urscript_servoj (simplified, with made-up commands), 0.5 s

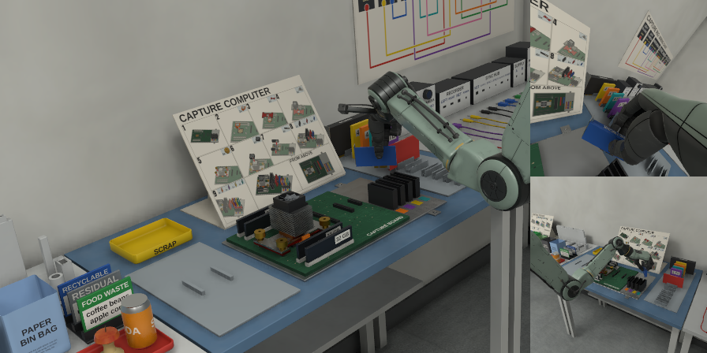R joints 8 19 96 -32 -73 46, 707 -186 922, 25 -13 -96, 55 -80 25, 12, tips 19 40 149, 30 70 150, 8 70 149, -13 51 67. Torso joints 658. Base. Camera -389 1007 1493, 74 -56 -36, -63 -76 -11
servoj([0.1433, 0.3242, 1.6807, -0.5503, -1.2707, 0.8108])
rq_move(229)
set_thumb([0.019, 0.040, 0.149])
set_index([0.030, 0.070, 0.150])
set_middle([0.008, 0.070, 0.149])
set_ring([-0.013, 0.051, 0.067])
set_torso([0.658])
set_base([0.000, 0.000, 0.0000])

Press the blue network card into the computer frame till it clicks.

servoj([-0.0730, 0.4353, 1.5554, -0.8472, -1.6144, 1.2199])
rq_move(255)
set_thumb([0.021, 0.054, 0.144])
set_index([0.030, 0.063, 0.148])
set_middle([0.008, 0.065, 0.147])
set_ring([-0.013, 0.051, 0.068])
